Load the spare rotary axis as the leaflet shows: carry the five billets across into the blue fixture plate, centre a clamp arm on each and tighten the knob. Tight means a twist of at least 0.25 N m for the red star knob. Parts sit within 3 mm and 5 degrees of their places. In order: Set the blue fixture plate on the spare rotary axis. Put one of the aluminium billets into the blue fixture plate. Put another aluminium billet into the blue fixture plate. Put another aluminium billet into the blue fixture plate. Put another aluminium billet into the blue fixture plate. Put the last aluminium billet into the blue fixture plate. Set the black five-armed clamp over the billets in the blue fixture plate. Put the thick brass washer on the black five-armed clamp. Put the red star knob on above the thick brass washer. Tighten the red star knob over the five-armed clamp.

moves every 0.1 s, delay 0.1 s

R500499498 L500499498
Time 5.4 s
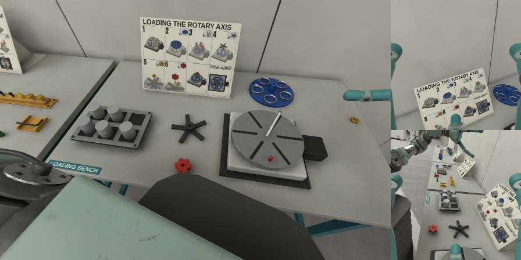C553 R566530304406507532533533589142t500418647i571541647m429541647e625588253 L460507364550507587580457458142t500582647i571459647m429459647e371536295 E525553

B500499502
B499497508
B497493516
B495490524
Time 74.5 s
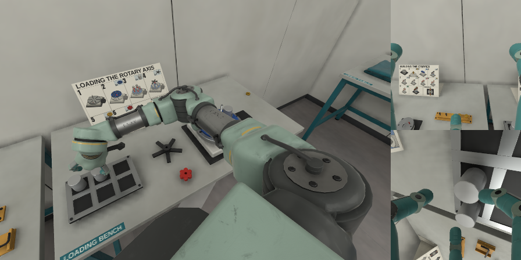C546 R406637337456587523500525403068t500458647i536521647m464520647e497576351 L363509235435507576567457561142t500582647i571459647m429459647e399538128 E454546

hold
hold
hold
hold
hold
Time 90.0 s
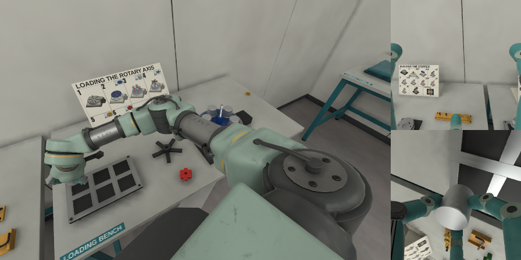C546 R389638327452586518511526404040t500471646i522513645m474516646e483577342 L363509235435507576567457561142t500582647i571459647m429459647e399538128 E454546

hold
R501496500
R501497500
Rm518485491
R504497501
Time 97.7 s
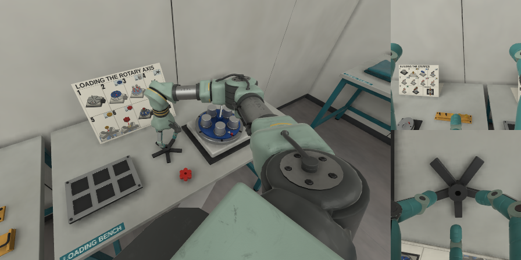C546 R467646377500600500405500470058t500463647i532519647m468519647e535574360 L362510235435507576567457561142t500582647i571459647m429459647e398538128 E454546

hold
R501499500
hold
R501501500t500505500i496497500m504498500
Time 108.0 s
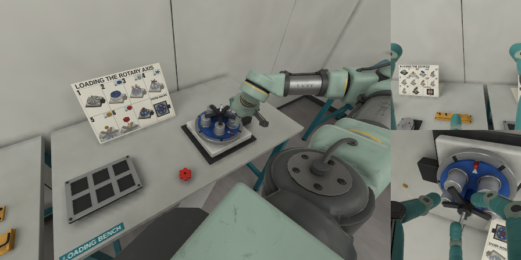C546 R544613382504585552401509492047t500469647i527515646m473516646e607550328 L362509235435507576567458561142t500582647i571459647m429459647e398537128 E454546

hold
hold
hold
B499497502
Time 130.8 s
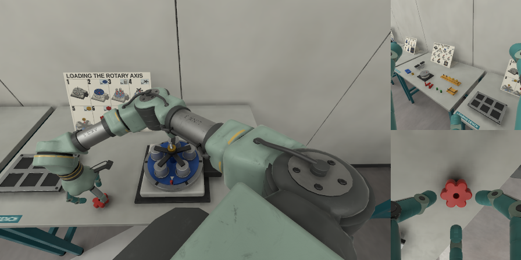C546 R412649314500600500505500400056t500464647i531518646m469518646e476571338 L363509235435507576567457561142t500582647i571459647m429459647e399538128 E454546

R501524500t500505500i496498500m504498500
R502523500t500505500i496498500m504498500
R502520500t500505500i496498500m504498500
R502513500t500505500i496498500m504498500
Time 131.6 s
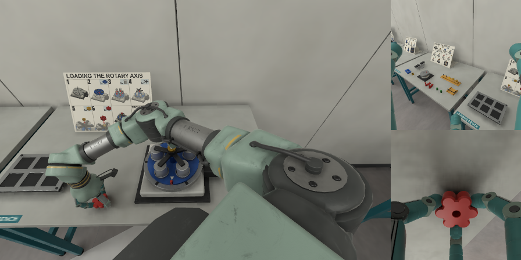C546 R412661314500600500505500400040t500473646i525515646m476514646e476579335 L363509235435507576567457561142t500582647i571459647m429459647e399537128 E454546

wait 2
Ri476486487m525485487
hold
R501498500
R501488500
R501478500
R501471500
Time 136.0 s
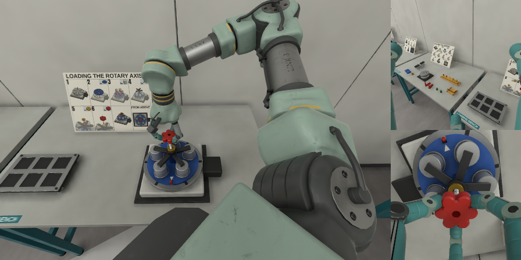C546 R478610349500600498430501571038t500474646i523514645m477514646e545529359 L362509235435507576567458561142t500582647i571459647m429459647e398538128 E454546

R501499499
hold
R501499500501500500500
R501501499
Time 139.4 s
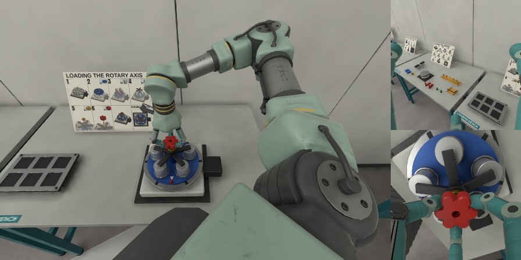C546 R478617349500600500589500546037t500474646i523513645m477513645e546540362 L362509235435507576567457561142t500582647i571459647m429459647e398537128 E454546

R503500499500569500500
R503500499500569500500e500508501
R503500499500569500500
R502500499500569500500
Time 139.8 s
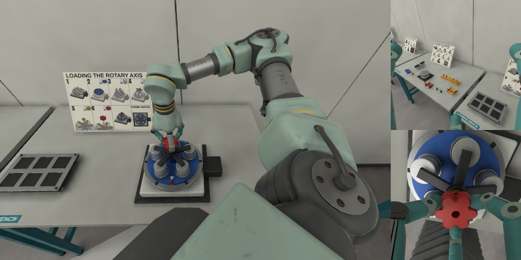C546 R478617349500600500590500456037t500474646i523513645m477513645e546544362 L362509235435507576567457561142t500582647i571459647m429459647e398538128 E454546

R502500499500569500500
R502500499500569500500
R502500499500568500500
R502500499500568500500
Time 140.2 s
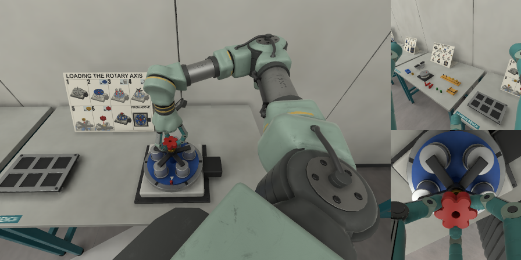C546 R478618349500600500527500404037t500474646i523514645m477513645e547549362 L362509235435507576567457561142t500582647i571459647m429459647e398538128 E454546

R502500499500568500500
R502500499500569500500e500510500
R502500499500569500500
R502500499500569500500
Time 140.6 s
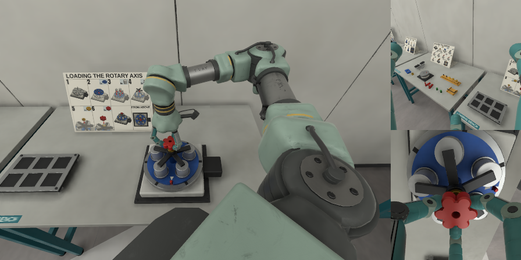C546 R478618349500600500457500410037t500474646i522514645m477513645e547552362 L362509235435507576567457561142t500582647i571459647m429459647e398538128 E454546

R502500500500568500500
R502500500500565500500
R502500500500545500500
R502500500500524500500
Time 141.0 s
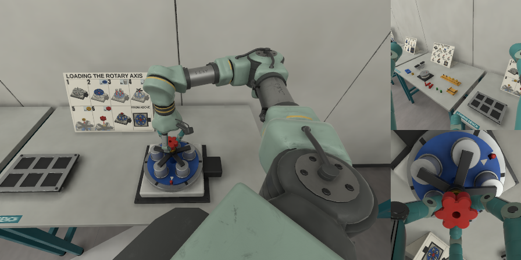C546 R478618349500600500404500470037t500474646i523514645m477513645e548556362 L362509235435507576567457561142t500582647i571459647m429459647e398538128 E454546

hold
hold
hold
Rt500522490i474484486m526483485
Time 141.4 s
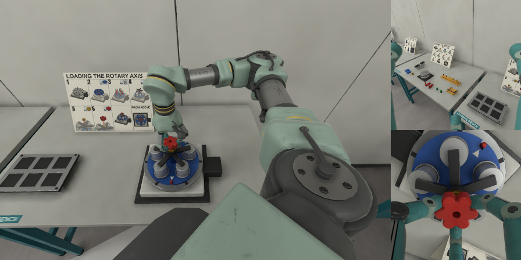C546 R478618349500600500400500491038t500474646i523514645m476514646e548558362 L362509235435507576567457561142t500582647i571459647m429459647e398538128 E454546

R502500500500499500500t500508497i490494496m510494496
Rt500499500i501500500m499500500
R502501500500498500500t500498500i501501500m499501500
Rt500497500i502501500m498501500
Rt500496500i503501500m497501500
Rt500488500i510504500m491505500
R501499500501495500500t500490501i512505501m490505501
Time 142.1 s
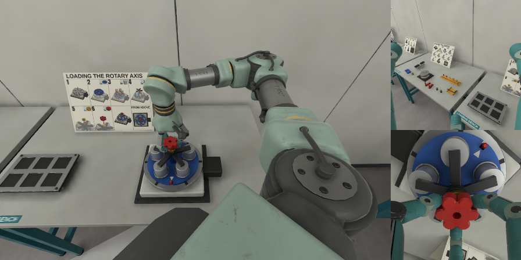C546 R479618349500600500400500490046t500469646i526517646m473516646e548558362 L362509235435507576567457561142t500582647i571459647m429459647e398538128 E454546

R501498500501476501500i508504501m493504501
R500498500500454501500i503501500e500488501
R501499499500437500500t500499500
R501499500500431500500
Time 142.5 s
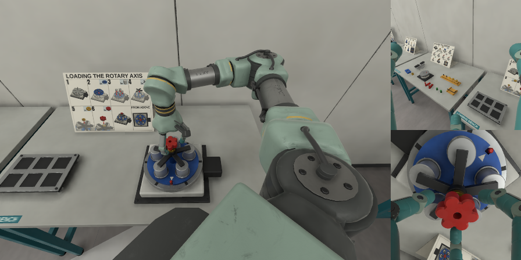C546 R478618349500600500410500457065t500460647i536521646m465520647e548555362 L362509235435507576567458561142t500582647i571459647m429459647e398538128 E454546

R501499499500429500500
R501499500500428500500
R501499500501428500500
R501498500501428500500i500500501
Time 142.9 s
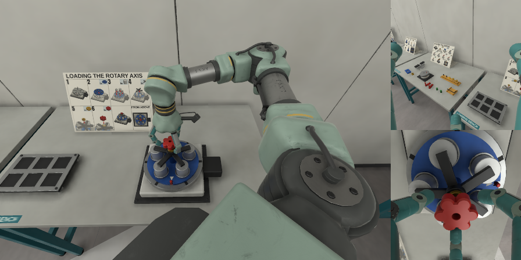C546 R478618349500600500463500407065t500460647i535520646m465520647e548552362 L362509235435507576567457561142t500582647i571459647m429459647e398538128 E454546

R501498499501428499500
R501499499500428499500e495486500
R501499499500428499500
R501499500500428500500
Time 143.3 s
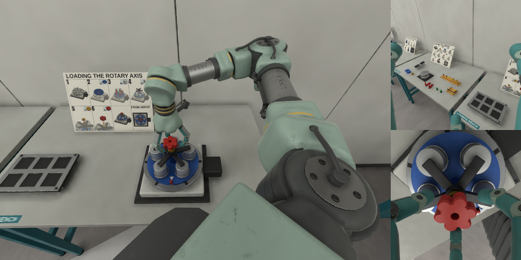C546 R478618349500600501548501412065t500460647i536520647m465520647e547548362 L362509235435507576567457561142t500582647i571459647m429459647e398538128 E454546

R501499499500428500500
R501499499500428500500
R501499499500428500500
R501499500500429500500e496487499
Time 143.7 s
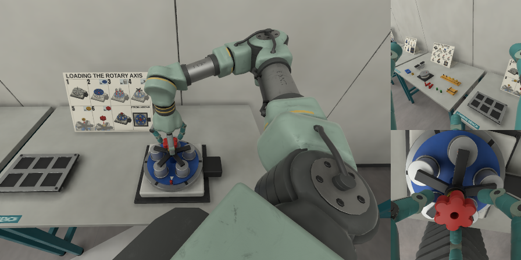C546 R478618349500600500598500481065t500460647i535520647m465520647e546544362 L362509235435507576567457561142t500582647i571459647m429459647e398538128 E454546

R501498500500429500500
R501498500500428500500
R501499499500428500500
R501499500501428500500
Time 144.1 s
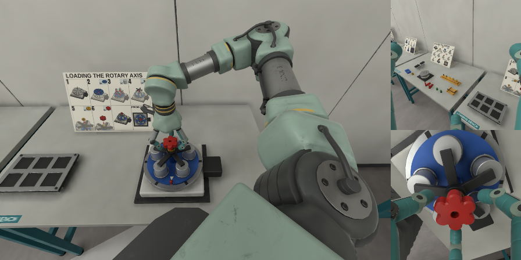C546 R478618349500600500578500563065t500460647i535520647m465520647e545539362 L362509235435507576567457561142t500582647i571459647m429459647e398537128 E454546

R501499500501428500500
R501499500500428500500
R501499499500428500500e493488498
R501499499500433500500
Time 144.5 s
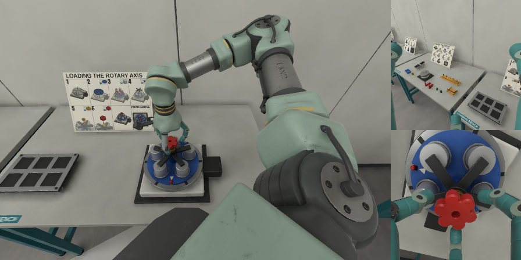C546 R478618349500600500491500600065t500460647i535520647m465520647e544535361 L362509235435507576567457561142t500582647i571459647m429459647e398537128 E454546

R501499499500453500500
R501499500500476500500
hold
hold
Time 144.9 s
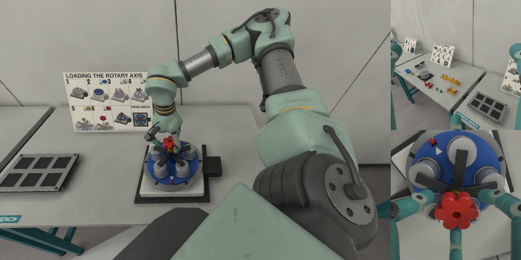C546 R478618349499600500443500582065t500460647i535520647m465520647e543533361 L362509235435507576567457561142t500582647i571459647m429459647e398537128 E454546

hold
R501498499t500504500i496498500m504498500
R501497498500502499500t500505500i495497500m505497500
Rt500505500i495497500
Rt500505500i495497500m505497500
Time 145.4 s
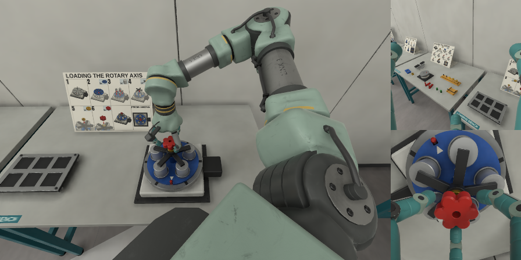C546 R478618349500600500443500582059t500463647i533519647m467519647e543533361 L362509235435507576567457561142t500582647i571459647m429459647e398537128 E454546

R501498500t500505500i495497500m505497500
R501499500500504500500t500505500i495497500m505497500
R501499500500524500500t500505500i495497500m505497500
R501499500500547500500t500505500i495497500m505497500
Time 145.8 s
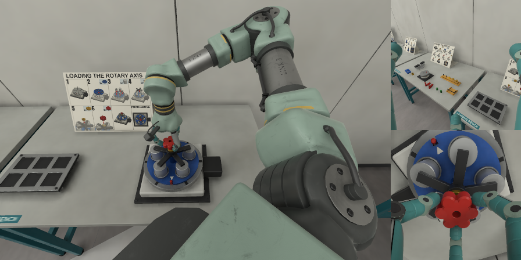C546 R478617349500600500444500583046t500469647i527515647m473516647e543533361 L362509235435507576567457561142t500582647i571459647m429459647e398537128 E454546

R502499500501564500500t500501500i498500499m502499499
R502499499501570501500t500512496i483492493m515491493
R501499499501571501500t500523489i470484482m528483483
R501499499500572501500t500530484i462479474m536479475
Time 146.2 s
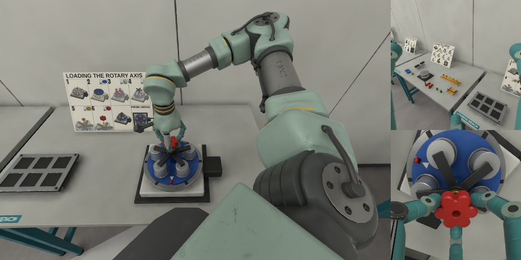C546 R478618349501600501506499600041t500472647i526514647m476514646e544536361 L362509235435507576567457561142t500582647i571459647m429459647e398537128 E454546

R501499500500572501500e500507501
R502498500500572500500
R502498500500571500500m533479477
R502498500500571500500
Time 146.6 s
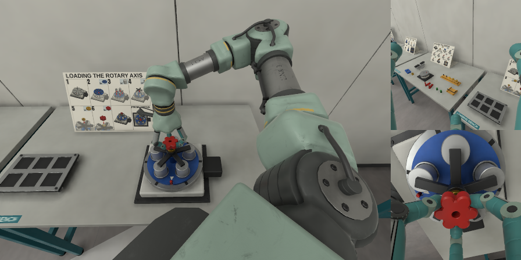C546 R478618349500600500580500559037t500474646i524513646m478514645e545539361 L362509235435507576567457561142t500582647i571459647m429459647e398538128 E454546

R502498500501572501500
R502498499501572500500
R502498499500572500500
R502498500500572500500
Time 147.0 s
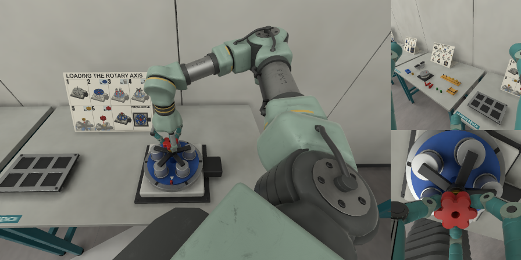C546 R478618349500600500594500467037t500473646i523513646m477513645e546544362 L362509235435507576567457561142t500582647i571459647m429459647e398538128 E454546

R502498500500572501500
R502498499501572500500
R502498499501571500500e500509501
R501498500500571500500
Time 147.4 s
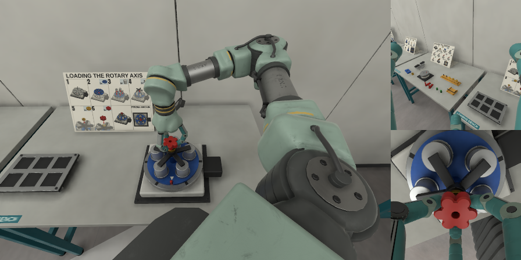C546 R478618349500600500545500411037t500473646i523513646m477513645e547548362 L362509235435507576567457561142t500582647i571459647m429459647e398538128 E454546

R502498500500572500500i466479476m535481477
R502498500500572500500
R502498499501572500500e499509501
R502498499501572500500
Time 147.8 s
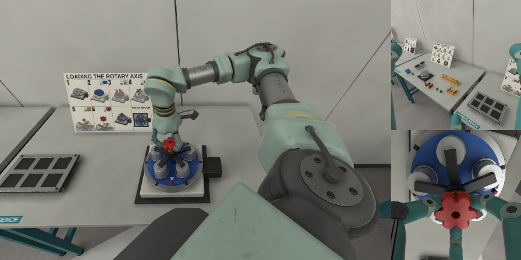C546 R478619349500600500461500408037t500474646i523513646m477513645e547553362 L362510235435507576567457561142t500582647i571459647m429459647e398539128 E454546

R502498499500571500500
R502498499500567501500
R502498499500548500500
hold
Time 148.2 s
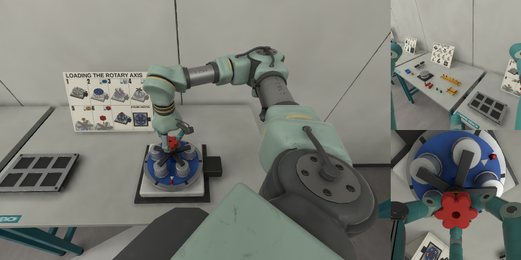C546 R478618349500600500403500477037t500474646i523513646m477514645e548556362 L362509235435507576567458561142t500582647i571459647m429459647e398537128 E454546

hold
hold
R502498499500500500500
hold
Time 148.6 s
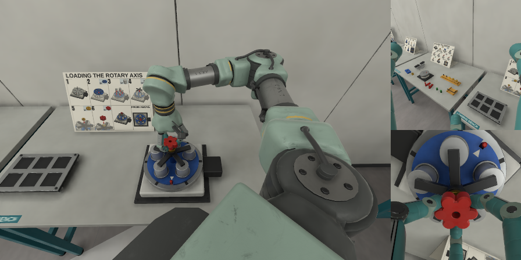C546 R478618349500600500400500491037t500474646i523514646m477514646e548557362 L362509235435507576567457561142t500582647i571459647m429459647e398537128 E454546

Rt500522490i473483484m527484485
Rt500508497i490493496m510494496
R502498499500499500500t500499500i501500500m499500500
Rt500498500i501501500m499501500
Rt500497500i502501500m498501500
R501499499500499500500t500496500i503501500m498501500
R501499500t500489500i510505500m491505500
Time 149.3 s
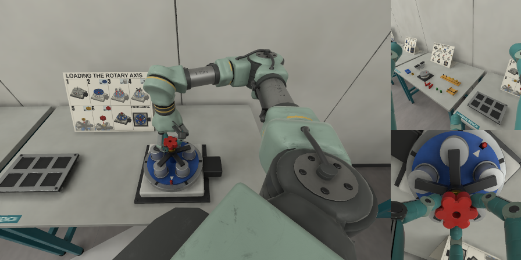C546 R478618349500600500400500490043t500471646i526515647m474515646e548557362 L362509235435507576567457561142t500582647i571459647m429459647e398537128 E454546

R501499500500499500500i510505500m489506500
R501499500500495500500i507504500m492504500
R501498500500476500500m497501500
R501498500500454500500t500499501
